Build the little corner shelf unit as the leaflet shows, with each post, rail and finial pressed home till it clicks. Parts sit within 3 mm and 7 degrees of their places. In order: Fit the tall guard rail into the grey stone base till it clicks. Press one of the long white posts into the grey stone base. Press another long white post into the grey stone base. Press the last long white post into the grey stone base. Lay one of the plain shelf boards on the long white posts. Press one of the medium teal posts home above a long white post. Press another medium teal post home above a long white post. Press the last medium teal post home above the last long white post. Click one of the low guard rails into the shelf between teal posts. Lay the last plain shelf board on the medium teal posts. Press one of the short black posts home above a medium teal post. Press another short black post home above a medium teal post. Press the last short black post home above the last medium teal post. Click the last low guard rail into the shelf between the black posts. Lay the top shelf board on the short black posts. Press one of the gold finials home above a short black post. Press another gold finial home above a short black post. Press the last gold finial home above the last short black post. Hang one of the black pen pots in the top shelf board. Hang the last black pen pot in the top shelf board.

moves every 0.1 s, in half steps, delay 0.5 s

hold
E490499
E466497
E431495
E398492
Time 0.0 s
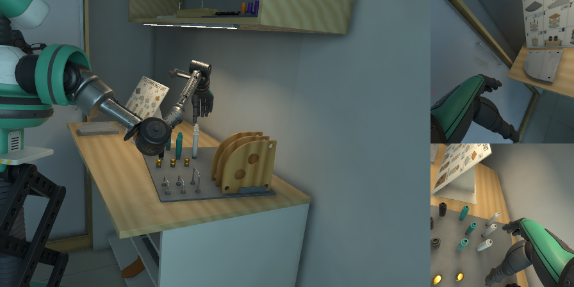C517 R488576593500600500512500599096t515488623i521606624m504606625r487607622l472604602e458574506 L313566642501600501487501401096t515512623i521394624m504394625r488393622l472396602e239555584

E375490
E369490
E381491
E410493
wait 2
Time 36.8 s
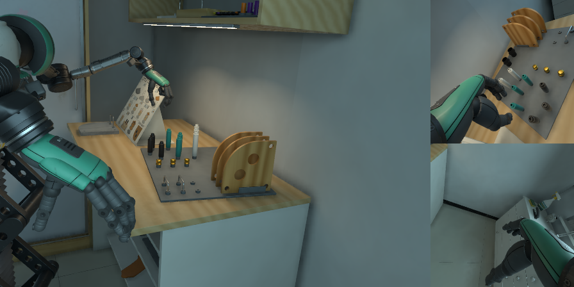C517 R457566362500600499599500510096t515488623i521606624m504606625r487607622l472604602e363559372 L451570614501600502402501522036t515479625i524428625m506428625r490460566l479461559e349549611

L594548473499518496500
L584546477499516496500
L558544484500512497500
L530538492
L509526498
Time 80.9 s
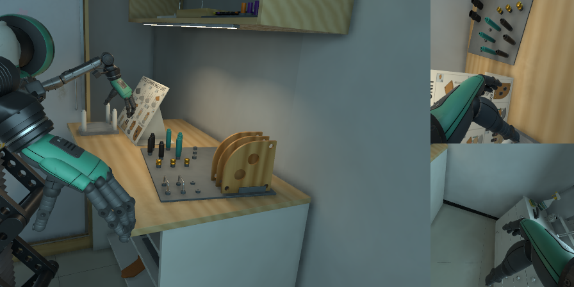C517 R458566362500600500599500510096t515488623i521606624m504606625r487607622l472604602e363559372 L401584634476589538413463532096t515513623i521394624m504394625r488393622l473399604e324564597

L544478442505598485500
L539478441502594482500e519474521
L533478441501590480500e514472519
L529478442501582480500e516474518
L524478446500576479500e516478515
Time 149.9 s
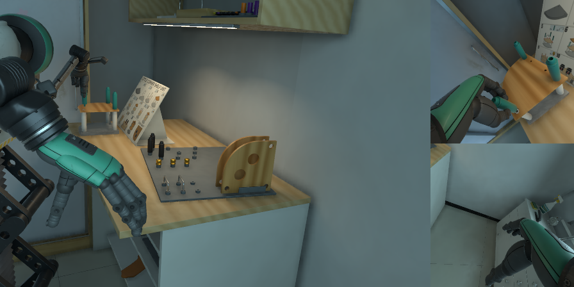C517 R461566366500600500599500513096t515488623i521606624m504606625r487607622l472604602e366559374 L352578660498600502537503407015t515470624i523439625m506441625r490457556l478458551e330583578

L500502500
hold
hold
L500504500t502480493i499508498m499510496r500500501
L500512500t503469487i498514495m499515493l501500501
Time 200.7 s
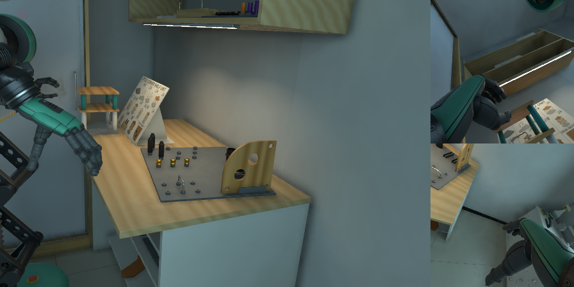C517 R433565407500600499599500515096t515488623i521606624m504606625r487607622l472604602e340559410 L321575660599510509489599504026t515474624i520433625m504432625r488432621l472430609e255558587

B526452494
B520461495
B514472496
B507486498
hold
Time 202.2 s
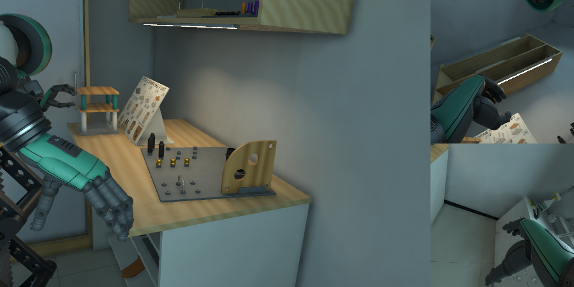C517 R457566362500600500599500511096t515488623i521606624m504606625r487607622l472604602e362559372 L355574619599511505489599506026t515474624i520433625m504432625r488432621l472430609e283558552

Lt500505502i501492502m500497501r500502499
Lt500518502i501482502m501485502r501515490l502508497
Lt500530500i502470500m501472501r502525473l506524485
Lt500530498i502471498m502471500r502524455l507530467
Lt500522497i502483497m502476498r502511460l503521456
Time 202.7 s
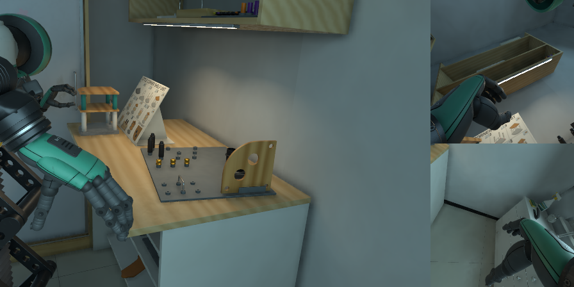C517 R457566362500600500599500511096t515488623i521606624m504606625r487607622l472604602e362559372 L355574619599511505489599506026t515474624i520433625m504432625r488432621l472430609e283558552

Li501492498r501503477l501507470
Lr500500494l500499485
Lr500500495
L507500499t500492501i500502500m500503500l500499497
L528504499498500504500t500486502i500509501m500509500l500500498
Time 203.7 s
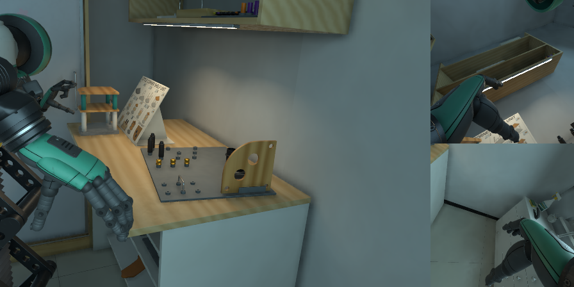C517 R457566362500600500599500511096t515488623i521606624m504606625r487607622l472604602e362559372 L356574619599511505489599506095t515508624i523400626m506396626r490460566l479461560e284559552

L616516483492492534500t500490500i500511500m500512500
L615516479491492535500t500498500i500511500m500511500
L609514476490490538500t500498500i500511500m500506500
L605514474490490540500t500498500i500505500m500504500
L597514471490490540500t500499500
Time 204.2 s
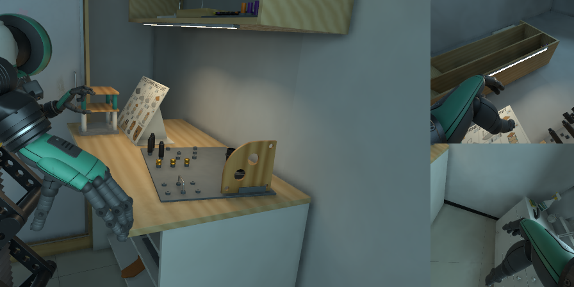C517 R457566362500600500599500511096t515488623i521606624m504606625r487607622l472604602e362559372 L379578618597525508475597501060t515488625i523411626m506415626r490460566l479461560e285560555

L593514469490490540500t501492498i500503499m500505498r500500499l500500499
L586512467490490540500t500499500i500502500m500500499r500499500l501500500
L580512467490492540500m500499500
L576514465490492540500r500500501l500500501
L575512464490490540500
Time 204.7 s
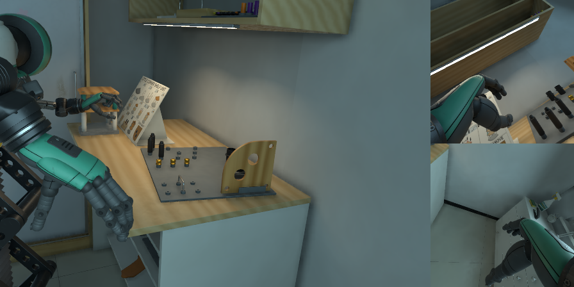C517 R457566362500600500599500511096t515488623i521606624m504606625r487607622l472604602e362559372 L407583613584554511447584491039t515480625i523426626m506427626r490460566l479461560e287557567

L572512464492490539500e598456606
L569512463492490539500e608474586
L566510463492492539500e620470576
L563510463493492541500e633448572
L559510464493492541500e647412565
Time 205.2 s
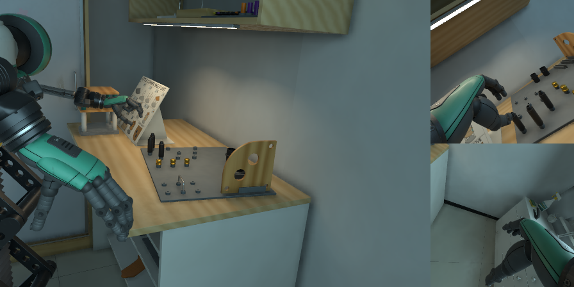C517 R457566362500600500599500511096t515488623i521606624m504606625r487607622l472604602e362559372 L427587606560579511424561480036t515479625i523428626m506428625r490460566l479461560e300546595

L556510467493492538500e659376547
L550508472494492532500e659346517
L544506480494490529500e650344488
L535512482496492522500e624386471
L525524486498496515500
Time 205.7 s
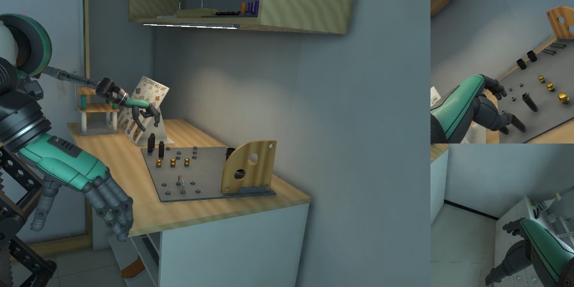C517 R457566362500600499599500511096t515488623i521606624m504606625r487607622l472604602e362559372 L443591596530595507410531469036t515479625i523428626m506428625r490460566l479461560e331534614

L514524488
L503514497500500503500
hold
hold
hold
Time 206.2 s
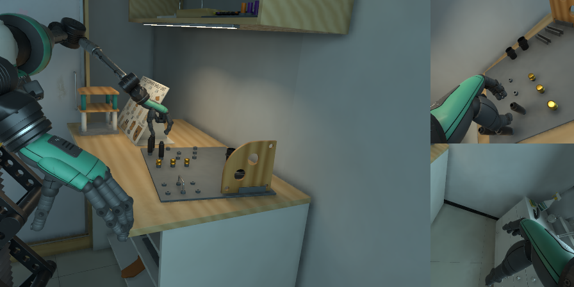C517 R457566362500600500599500511096t515488623i521606624m504606625r487607622l472604602e362559372 L453595590505600502408506462036t515479625i523428626m506428625r490460566l479461560e364504613

hold
hold
L502498499
hold
L502500499
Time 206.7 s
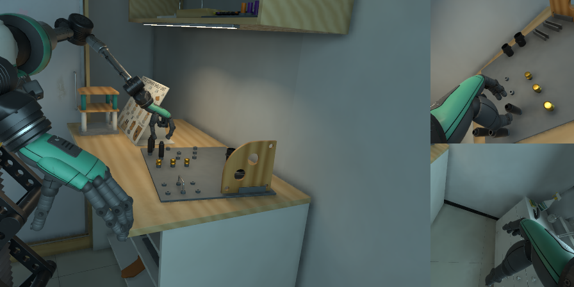C517 R457566362500600500599500511096t515488623i521606624m504606625r487607622l472604602e362559372 L454597589503600502408504462036t515479625i523428626m506428625r490460566l479461560e366504612

hold
hold
L498502501t500498500i500502500
L498516507t500496499m500501500l500500499
L499532514497500500500t500492498i500504499m500503499r500500498l500500498
L499548511t500499500i500501500m500502500r499500500l501500500
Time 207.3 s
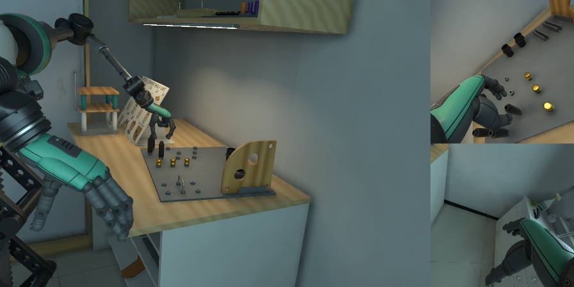C517 R457566362500600500599500511096t515488623i521606624m504606625r487607622l472604602e362559372 L455597589503600502408504462036t515479625i523428626m506428625r490460566l479461560e367504612

L500556506
L500552500i500499500r500500501l500500501
L502540499e525506492
L500522500e516502494
Le506498498
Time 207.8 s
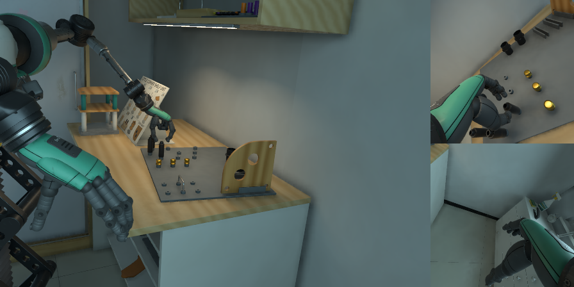C517 R457566362500600500599500511096t515488623i521606624m504606625r487607622l472604602e362559372 L454603591503600501408503462028t515473623i523431625m506430625r490460565l479461559e368506612

hold
Lt500497500i500502500m500502500
Lt500494500i500504500m500505500
Li500504500
Lt500495500i500504500m500505500
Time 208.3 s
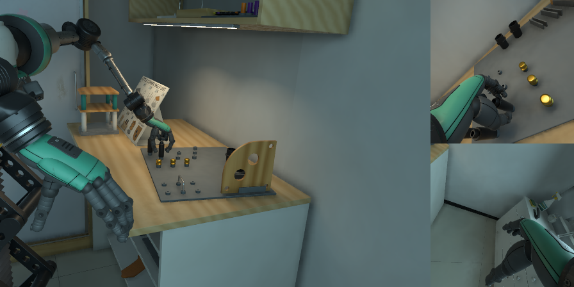C517 R457566362500600500599500511096t515488623i521606624m504606625r487607622l472604602e362559372 L455611591503600501408503462031t515476625i523430625m506430625r490460566l478461560e373508610

Lt500496500i500504500m500505500
Lt500496500i500504500m500505500
Lt500500499i500505500m499500500
Li500505500m500499500
Li500505500
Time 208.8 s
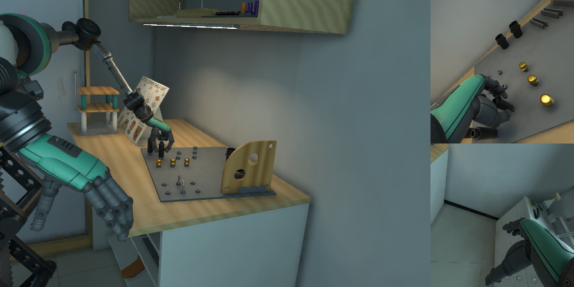C517 R457566362500600500599500511096t515488623i521606624m504606625r487607622l472604602e362559372 L455611591503600501408503462021t515471625i523434625m506435625r490460566l478461560e373508610

Lt500494499i500500499m500503499r500500499
Lt501490499i500500499m500505499r500500497l501500497
Lt501492499m500504499
Li499503500r500500497
Lt500493498i499504499m500505498r500500497l500500497
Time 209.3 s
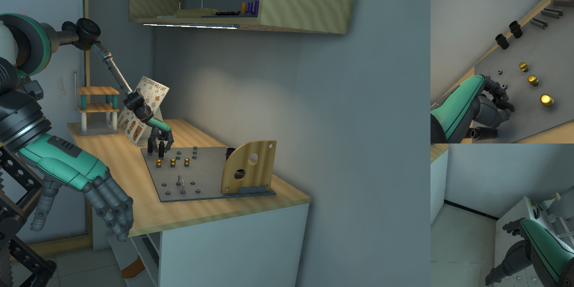C517 R457566362500600500599500511096t515488623i521606624m504606625r487607622l472604602e362559372 L455611591503600501408503462018t515471624i524440626m506436626r490460566l478461560e373508610

Lt500492498r500500497
Lr500500497
Lr500500497l501499498
Ll501499498
L500490500r500499498l501499498
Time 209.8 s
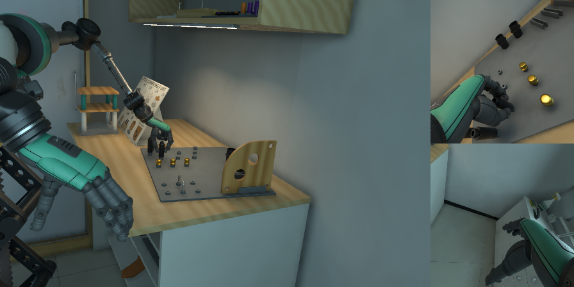C517 R457566362500600500599500511096t515488623i521606624m504606625r487607622l472604602e362559372 L455611591503600501408503462015t515468624i524439626m506437626r490460562l479461556e373508610

L498474501
L498458510r500499498l500499499
L494450524500502500500t501491497
L489440542r499499499l499499499
L484426557501504502500i499504499r499499499
L482422564500504500500m500506498
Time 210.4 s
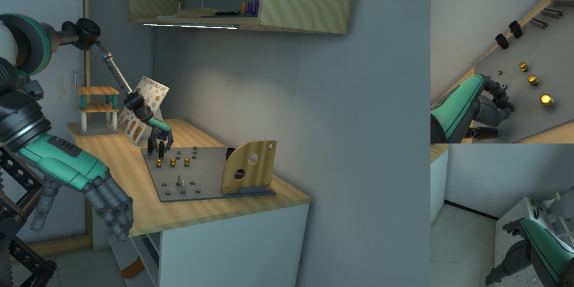C517 R457566362500600500599500511096t515488623i521606624m504606625r487607622l472604602e362559372 L455610591503600501408503462015t515468624i524439625m506437625r491460558l479460553e372507611

L482428561500506500500t500490497i499505498r500498499e424494511
L479434558t500489497e452458494
L473434566501504502500e467416478
L462430578501504502500e468398467
L452434588501506502500
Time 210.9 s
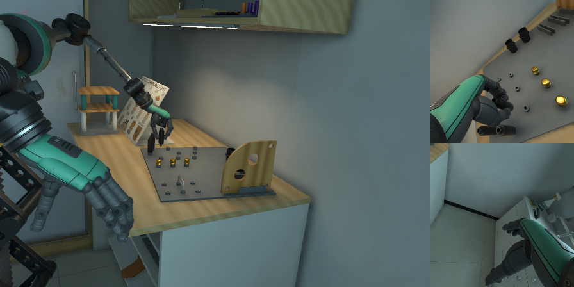C517 R457566362500600500599500511096t515488623i521606624m504606625r487607622l472604602e362559372 L452595599503600501407503464015t516468624i524439625m506437625r490458556l478458551e356504615

L443440590502506499500
L435452592502506499500
L430460590500508500500
L428468587500508503500
L429472583500508503500
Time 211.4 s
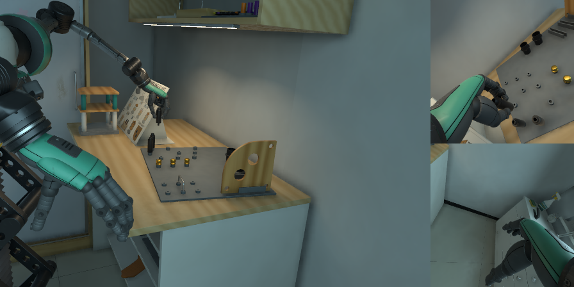C517 R457566362500600500599500511096t515488623i521606624m504606625r487607622l472604602e362559372 L445579615503600500405503469015t515468624i523439625m507437625r490457556l478458551e345487610

L427472583500510503500
L427470583498510501500
L427470583500510500500e465524496
L427470583501508502500
L424470580501508502500m499507497
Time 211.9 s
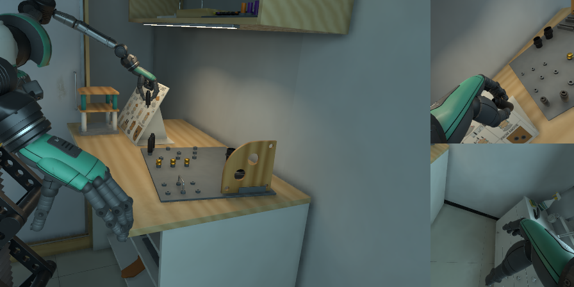C517 R457566362500600500599500511096t515488623i521606624m504606625r487607622l472604602e362559372 L429568638503600500403503475015t515468624i523439625m507437625r490457556l478458551e327489608

L420470576501510502500
L413472568501510502500
L407474561500508503500
L406476553498506501500
L411482547500506500500
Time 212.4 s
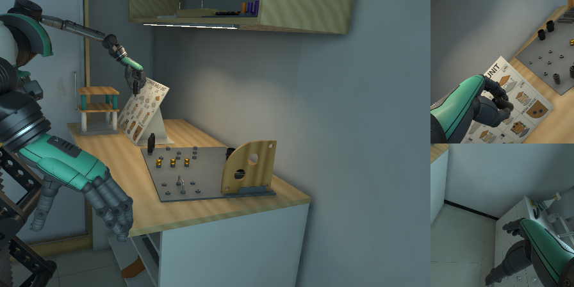C517 R457566362500600500599500511096t515488623i521606624m504606625r487607622l472604602e362559372 L411561658503600500402503483015t515468624i523439625m507437625r490457556l478458551e318496608

L437500531501506502500
L466522516e500506503
L491526505e504500502
hold
hold
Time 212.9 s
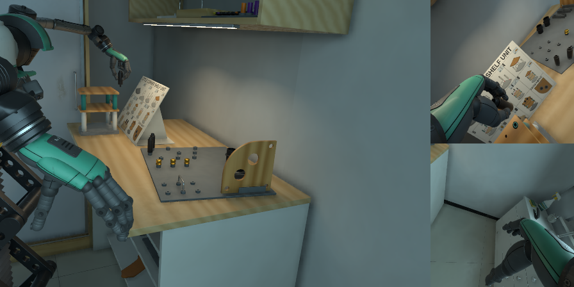C517 R457566362500600500599500511096t515488623i521606624m504606625r487607622l472604602e362559372 L389554674503600500401503490015t515468624i523440625m506438625r490457556l478458551e313501607

hold
hold
L510512494
L522524489500500503500
L520526490
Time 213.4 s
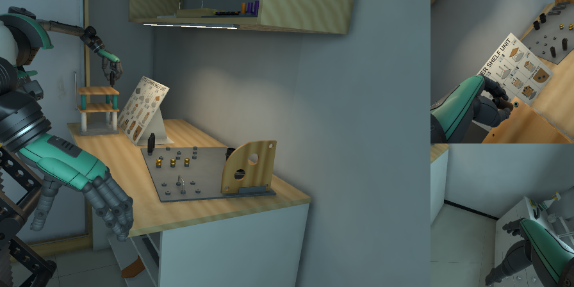C517 R457566362500600500599500511096t515488623i521606624m504606625r487607622l472604602e362559372 L382558678502600500400502492015t515468624i523440625m506438625r490457556l478458551e313502608

L510520494
L503516497
L500514500
hold
L500508500
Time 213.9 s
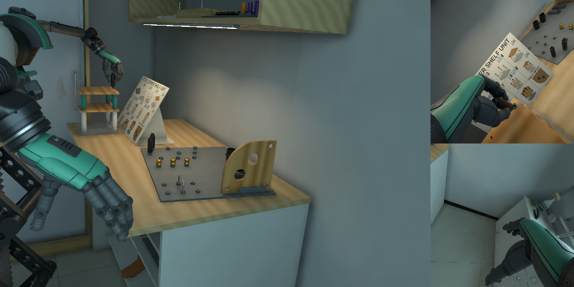C517 R457566362500600500599500511096t515488623i521606624m504606625r487607622l472604602e362559372 L385560676501600500400501492015t515468624i523440625m506438625r490457556l478458551e314502608

hold
hold
hold
L498502501
L498496501
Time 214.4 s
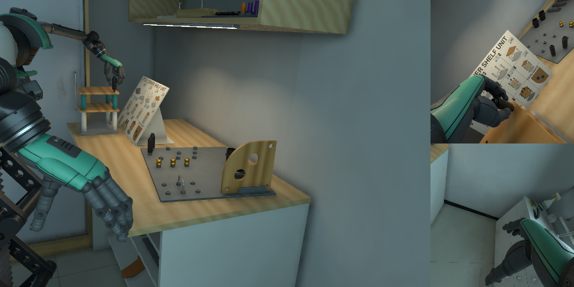C517 R457566362500600500599500511096t515488623i521606624m504606625r487607622l472604602e362559372 L385563676501600500400501492014t515468624i523440625m506438625r490457556l478458551e314503608

L500490500
L500486500
hold
hold
hold
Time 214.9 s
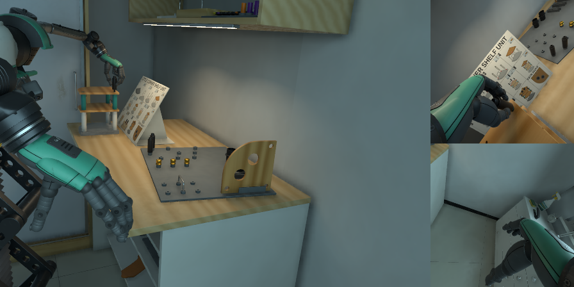C517 R457566362500600500599500511096t515488623i521606624m504606625r487607622l472604602e362559372 L385563676501600500400501492014t515468624i523440625m506438625r490457556l478458551e314502608

hold
hold
Lt499490497
L501502502503500500500
L501506502506500500500
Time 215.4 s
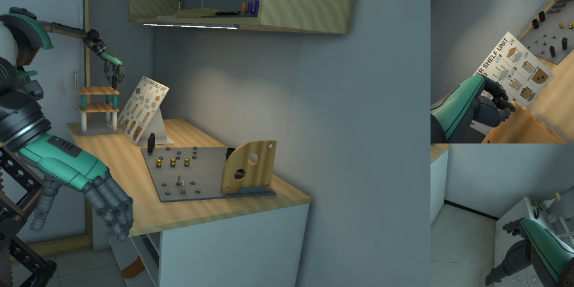C517 R457566362500600500599500511096t515488623i521606624m504606625r487607622l472604602e362559372 L385561676501600500400501492014t515468624i523440625m506438625r490457556l478458551e314502608

L501508502
L500510500503500500500
L500510500
L500512500
L500508500
L500504500
L500500500
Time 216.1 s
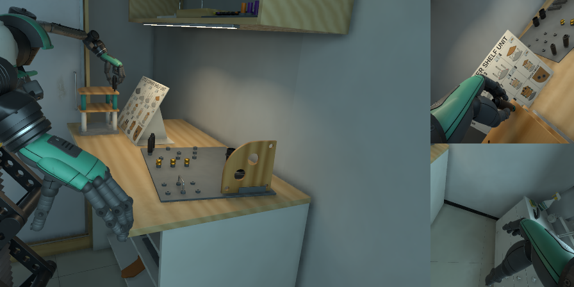C517 R457566362500600500599500511096t515488623i521606624m504606625r487607622l472604602e362559372 L386563676501600503400501492015t515468624i523440625m506438625r490457556l478458551e314502608

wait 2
L500506500t501481494i499508498m500511495r500500501
L500514500t503469487i498514495m500516492l501500501
L500518500t504466485i498515494m499518491l501500500
L500520500i497515494
L500526500r500500499
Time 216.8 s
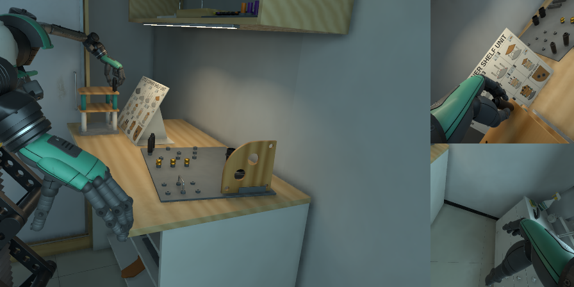C517 R457566362500600500599500511096t515488623i521606624m504606625r487607622l472604602e362559372 L386564676501600503400501492015t515468624i523440625m506438625r490457556l478458551e313503608

L500530503m501518491
L500530503
Lt505467484i498515494m502517493
hold
hold
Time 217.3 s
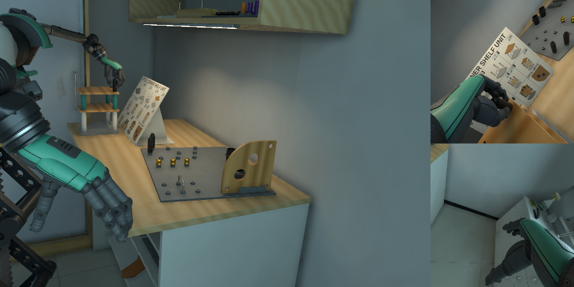C517 R456566362500600500599500511096t515488623i521606624m504606625r487607622l472604602e362559372 L386566676502600504400502492011t515466624i523441624m503438624r490457557l478459551e313503608

hold
L501518502
L501508502
L501500502
L501494502
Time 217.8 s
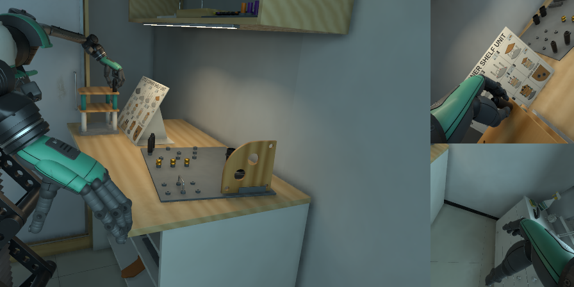C517 R456567362500600500599500511096t515488623i521606624m504606625r487607622l472604602e362559372 L385566676502600504400502492011t516466623i525441624m507438625r490457556l478459551e313504608

L500494500
L502494499
hold
hold
L502496499t501482494i498508497m499509496
L502498499t500499500i500500501m500501500
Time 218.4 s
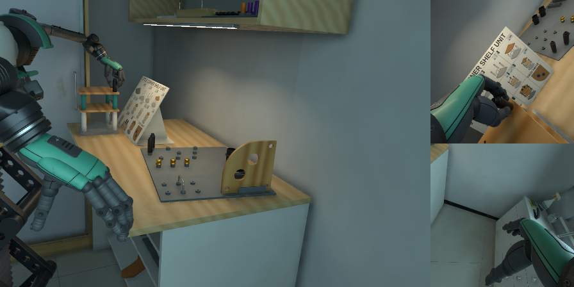C517 R457566362500600499599500511096t515488623i521606624m504606625r487607622l472604602e362559372 L385566676501600503400501492012t517466624i525441625m507438625r490457556l478459551e313503608

Lt500501500i500499500m500499500
L499500498t500501500i500498500m500498500
Lt500501499i500498499m500498499
Lt500501500i500497500m500497500
L500500500t499508500i500491500m500491500r500502503l500501501
Lt499509500i499490500r500503504l500502505
Lm500495500r500500505
Lt499503500r500501503
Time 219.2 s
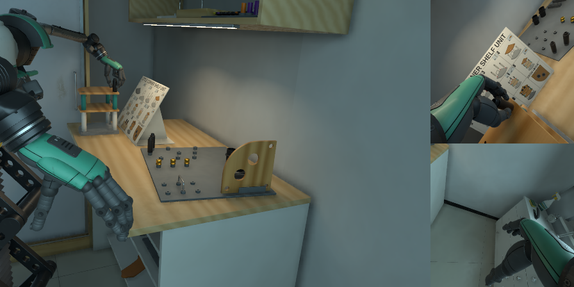C517 R457566362500600500599500511096t515488623i521606624m504606625r487607622l472604602e362559372 L386566676501600503400501492017t517469624i525439625m507436625r490457556l478459551e313503608

Lr500500502
L500488500r500500502l501500502
L500470500r500500502
L503444495r500500502
L508424488r500500502l500500502e498470491
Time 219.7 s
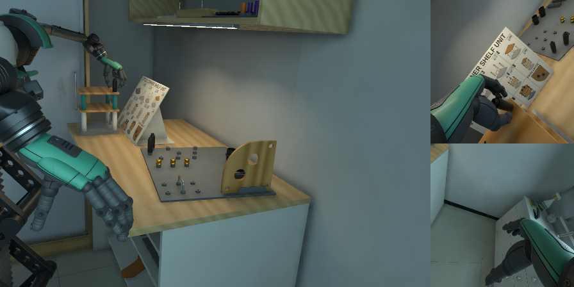C517 R457566362500600500599500511096t515488623i521606624m504606625r487607622l472604602e362559372 L386566676501600503400501492035t516478624i524428625m507427625r490459561l478461556e313503608

L523426469r500500502
L545446445
L557466429r500501501
L557474426
L547480438
